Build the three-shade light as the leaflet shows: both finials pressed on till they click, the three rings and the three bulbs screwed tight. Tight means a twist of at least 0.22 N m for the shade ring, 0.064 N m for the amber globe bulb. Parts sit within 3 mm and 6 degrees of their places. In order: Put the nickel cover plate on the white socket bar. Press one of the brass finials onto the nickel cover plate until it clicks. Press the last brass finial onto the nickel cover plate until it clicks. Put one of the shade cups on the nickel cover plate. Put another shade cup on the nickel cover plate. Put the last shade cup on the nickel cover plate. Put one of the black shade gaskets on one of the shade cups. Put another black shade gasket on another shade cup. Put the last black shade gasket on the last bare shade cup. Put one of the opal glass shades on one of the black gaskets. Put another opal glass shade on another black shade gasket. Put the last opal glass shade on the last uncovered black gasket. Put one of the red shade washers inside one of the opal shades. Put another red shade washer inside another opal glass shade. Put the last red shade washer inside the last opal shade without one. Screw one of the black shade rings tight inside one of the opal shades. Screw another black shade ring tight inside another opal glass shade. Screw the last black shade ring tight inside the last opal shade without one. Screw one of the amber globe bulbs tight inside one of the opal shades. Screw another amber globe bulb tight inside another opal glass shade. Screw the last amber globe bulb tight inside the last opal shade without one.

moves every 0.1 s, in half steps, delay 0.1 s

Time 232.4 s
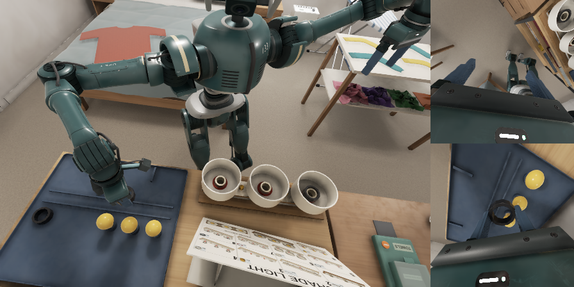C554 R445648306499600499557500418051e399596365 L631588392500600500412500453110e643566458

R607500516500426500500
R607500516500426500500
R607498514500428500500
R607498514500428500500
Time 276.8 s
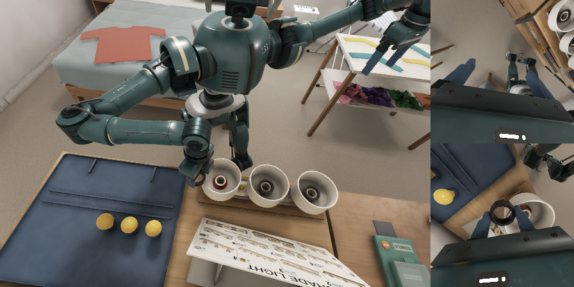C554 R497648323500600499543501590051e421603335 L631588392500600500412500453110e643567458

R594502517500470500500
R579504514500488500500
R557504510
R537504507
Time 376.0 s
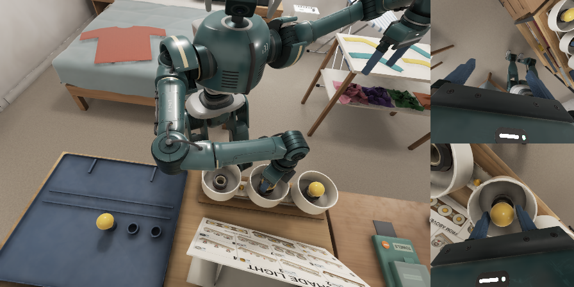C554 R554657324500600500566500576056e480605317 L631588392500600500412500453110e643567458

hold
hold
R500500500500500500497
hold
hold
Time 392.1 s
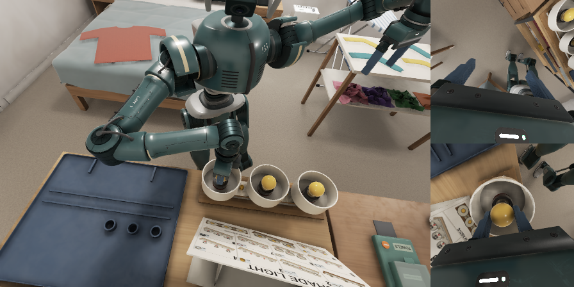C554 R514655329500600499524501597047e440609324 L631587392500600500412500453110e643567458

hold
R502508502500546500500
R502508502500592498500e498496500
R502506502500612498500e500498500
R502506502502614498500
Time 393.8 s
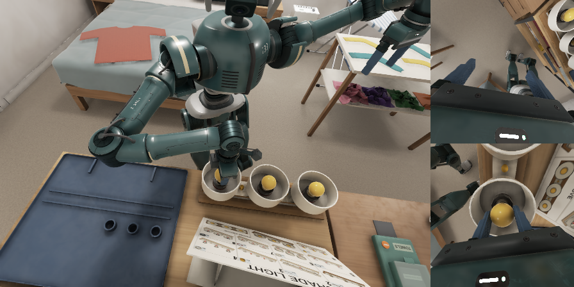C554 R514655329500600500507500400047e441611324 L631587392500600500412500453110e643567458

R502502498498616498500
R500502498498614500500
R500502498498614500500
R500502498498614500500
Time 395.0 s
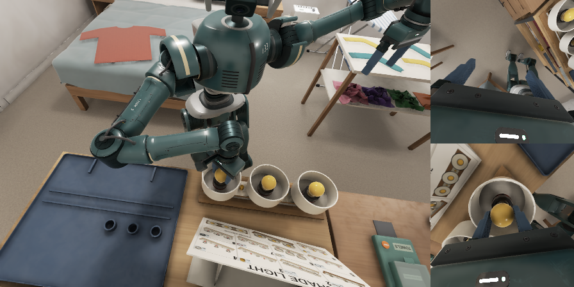C554 R514656328500600500435500576047e441613324 L631587392500600500412500453110e643566458

hold
hold
R500500498500500500514
R500500500498500500509
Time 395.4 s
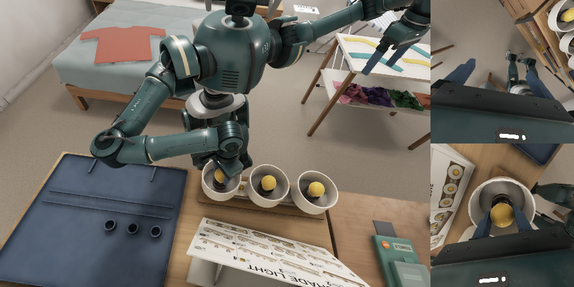C554 R514656328500600500443500582047e440614324 L631588392500600500412500453110e643567458

hold
hold
R502500500500492500500
R502500500502454500500
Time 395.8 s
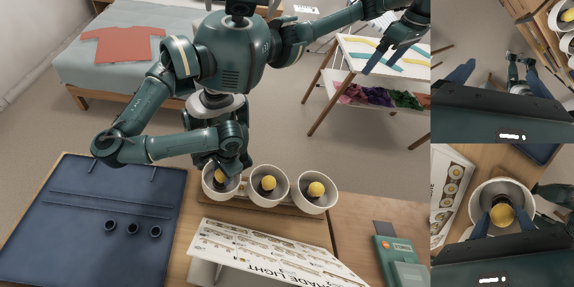C554 R514656328500600499443501582056e440614324 L631588392500600500412500453110e643566458

R500500500502412502500
R500500500500390502500
R500500500500386500500
R500500500502386500500e498488498
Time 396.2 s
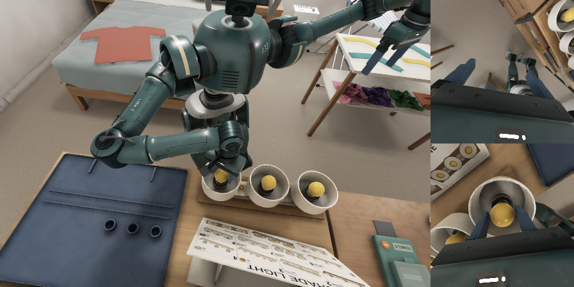C554 R514656328500600500409500541056e441613324 L631588392500600500412500453110e643566458

R500500500502388502500
R500500500500388500500
R500500500500386500500
R500500500502386500500
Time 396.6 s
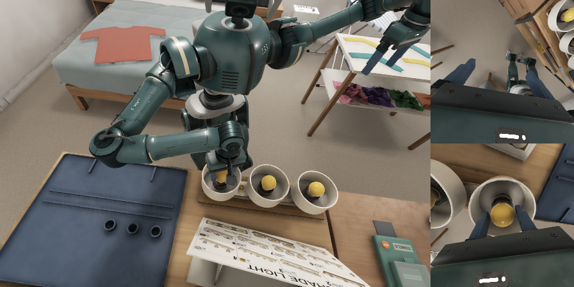C554 R514656328500600500408500460056e440612324 L631587392500600500412500453110e643567458

R500500500502388502500
R500500500500388500500
R500500500500386500500
R500500500502386502500e500488498
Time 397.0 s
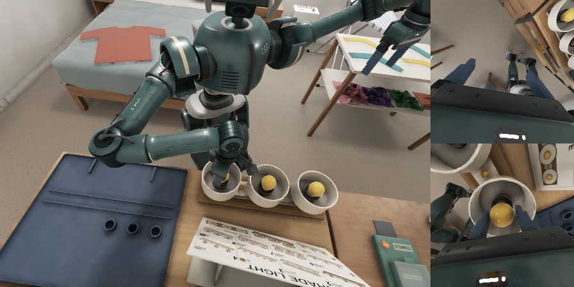C554 R514656328500600499478500402056e440612324 L631588392500600500412500453110e643567458

R500500500502386502500
R500500500502386500500
R500500500500388500500
R500500500500388500500
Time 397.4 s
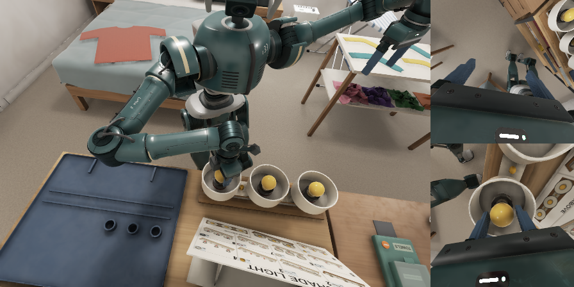C554 R514656328500600500550500413056e440610324 L631588392500600500412500453110e643567458

R500500500502386502500
R500500500502386502500
R500500500500388500500
R500500500500388500500
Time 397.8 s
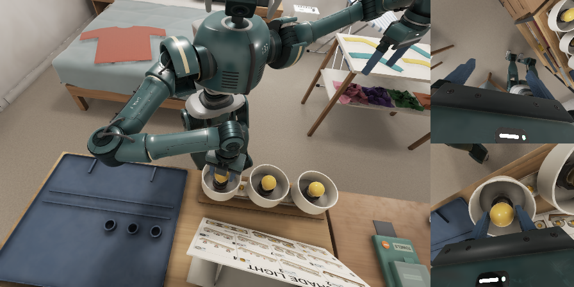C554 R514656328500600500598500479056e440610324 L631588392500600500412500453110e643567458

R500500500502386502500e500490498
R500500500502386502500
R500500500502394500500
R500500500500434500500
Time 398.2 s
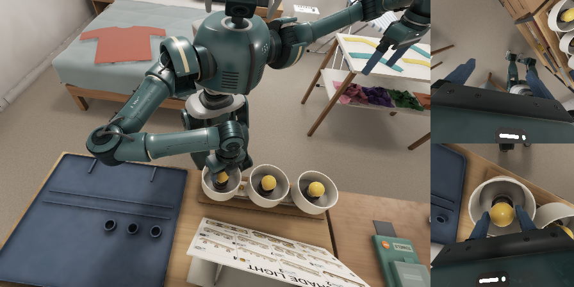C554 R514656328500600500581500558056e440609323 L631588392500600500412500453110e643567458

R500500500500476500500
R500500500
hold
R500500500500500500486
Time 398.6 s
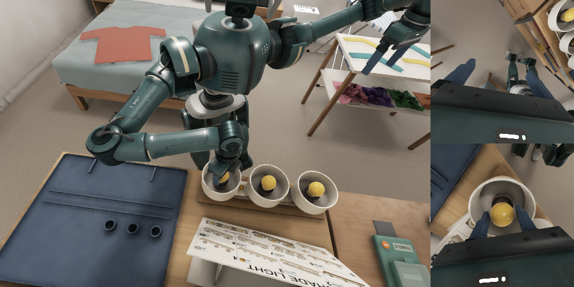C554 R514656328500600500560500580056e440609324 L631588392500600500412500453110e643567458

hold
hold
hold
R500500500500508500500
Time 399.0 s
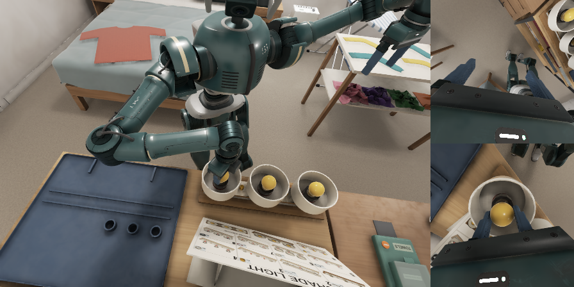C554 R514656328500600500560500580047e440609324 L631588392500600500412500453110e643567458

R500500500500546500494
R500500500498588500500
R500500500498610500500
R500500500498614500500
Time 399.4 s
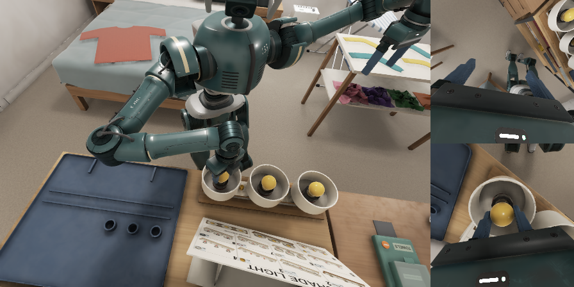C554 R514656328500600500583500556046e440609324 L631588392500600500412500453110e643567458

R500500500498614500500
R500500500498612500500e500498500
R500500500498612500500
R500500500498614498500
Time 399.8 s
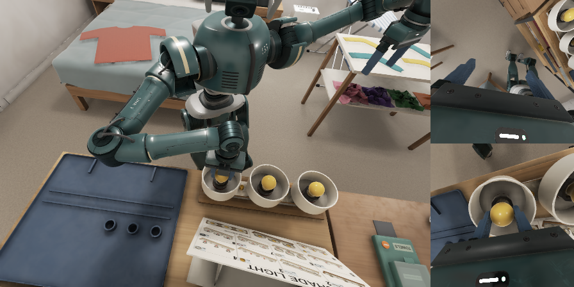C554 R514656328500600500597500475046e440610324 L631587392500600500412500453110e643567458

R502500500498614498500
R502500500498614498500
R502500500498612498500
R502500500498612498500e498498500
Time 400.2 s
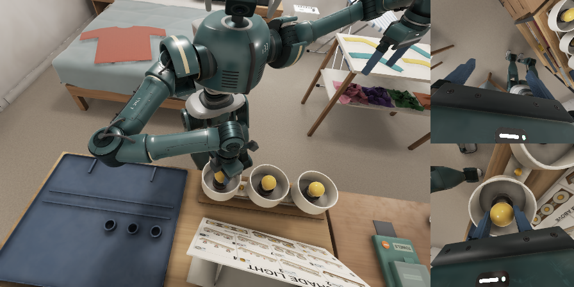C554 R514656328499600500546501411046e441611324 L631588392500600500412500453110e643567458

R502500500496614498500
R502500500496614498500
R502500498496614498500
R502500498496614500500
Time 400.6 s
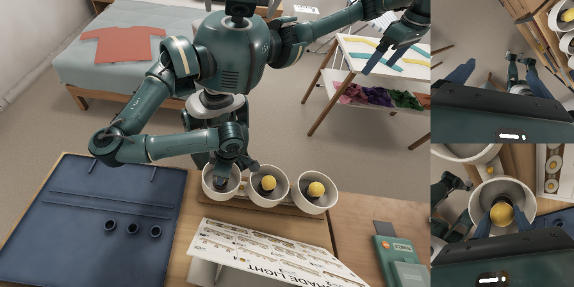C554 R514656329500600501465501406046e440611324 L631588392500600500412500453110e643567458

R502500498496614500500
R502500498496612500500
R502500498496612500500e502496498
R502500498498614500500
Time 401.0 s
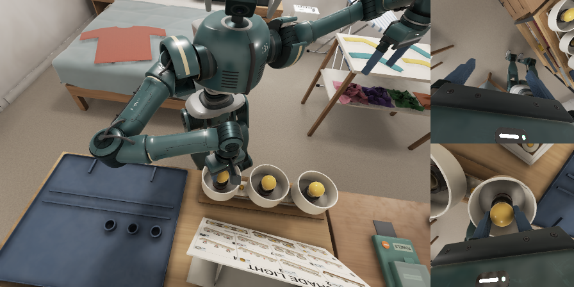C554 R514656329500600500407501463046e440613324 L631587392500600500412500453110e643567458

R500500498498614500500
R500500498498614500500
R500500498498612500500
R500500498498606500500
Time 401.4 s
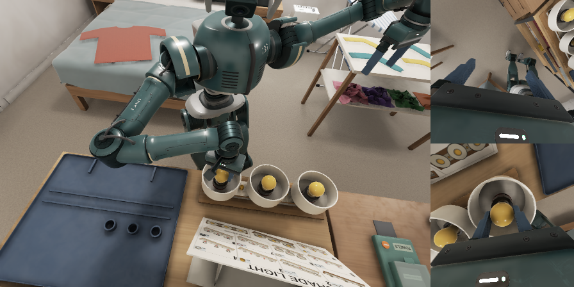C554 R514656329500600500410500544046e440613324 L631587392500600500412500453110e643567458

R500500498500568500500
hold
hold
hold
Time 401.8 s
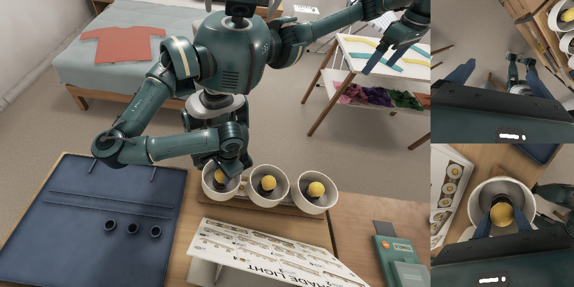C554 R514656329500600500443500582046e441614324 L631588392500600500412500453110e643567458

R500500498498500500514
R500500498498500500510
R500500500
hold
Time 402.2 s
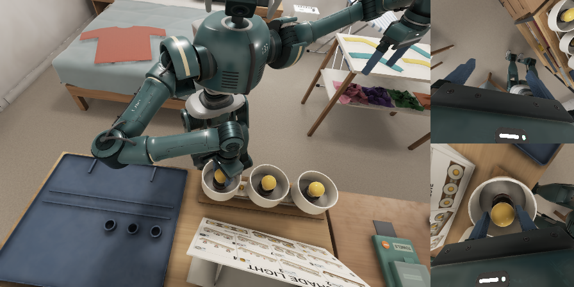C554 R514656328500600499443500582056e441614324 L631588392500600500412500453110e643567458

R500500502502474500500
R500500500502430500500
R500500500500398500500
R500500500500388500500
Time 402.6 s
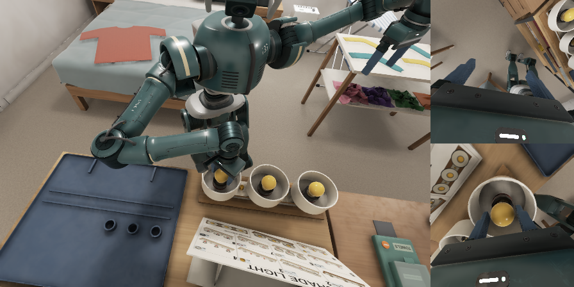C554 R514656328500600500419500559056e441614324 L631588392500600500412500453110e643567458

R500500500500388502500e498488498
R500500500502388502500
R500500500502386500500
R500500500502386500500
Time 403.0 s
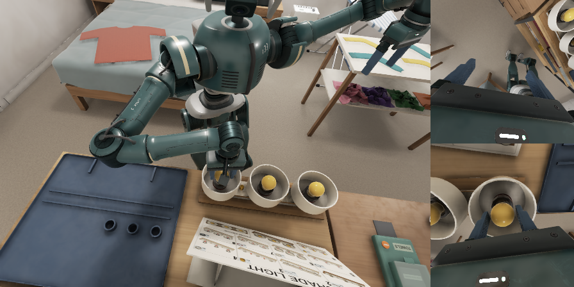C554 R514656328500600500402500480056e441612324 L631588392500600500412500453110e643567458

R500500500500386500500
R500500500500386500500
R500500500500388502500
R500500500500388502500
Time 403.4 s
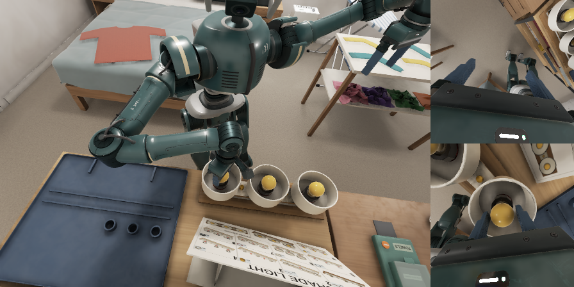C554 R514656328500600500449500414056e440612324 L631588392500600500412500453110e643567458

R500500500502386500500
R500500500502386500500e496490500
R500500500502388502500
R500500500500388502500
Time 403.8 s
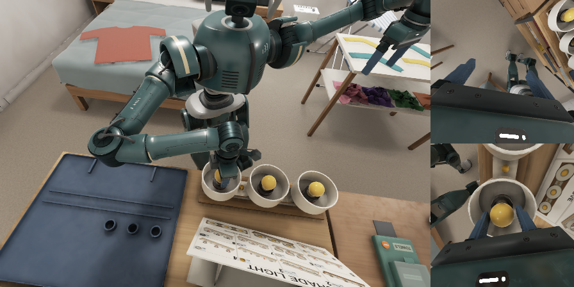C554 R514656328500600500530500405056e440611324 L631587392500600500412500453110e643567458

R500500500502386500500
R498500500502386500500
R500500500502386500500
R500500500500386500500
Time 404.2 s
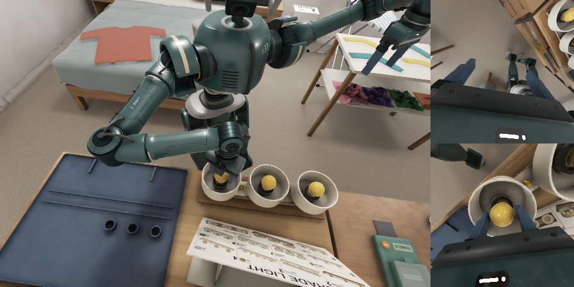C554 R514656328500600500591500459056e440610324 L631588392500600500412500453110e643567458

R500500500500388502500
R500500500500388502500e500490498
R500500500502386502500
R500498500502386500500
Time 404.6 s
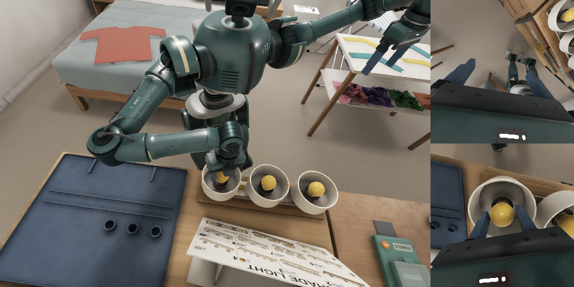C554 R514656329500600500592500540056e440610324 L631588392500600500412500453110e643567458

R500500500500412500500
R500500500500456500500
hold
hold
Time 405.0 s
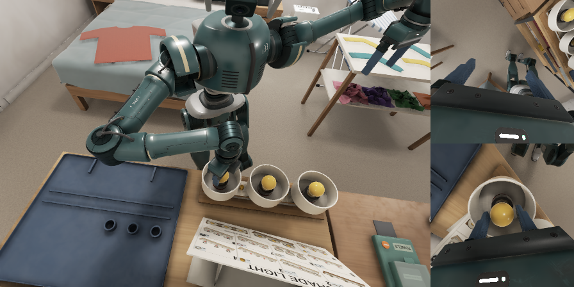C554 R514656329500600500560500580056e440609324 L631588392500600500412500453110e643567458

R500500498500502500485
hold
hold
hold
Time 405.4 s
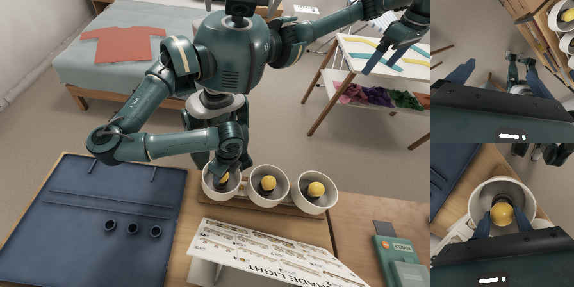C554 R514656328500600500561500579047e440609324 L631588392500600500412500453110e643567458

R500500500500508500500
R500500500500546500494
R500500500498588500500
R500500500498608500500
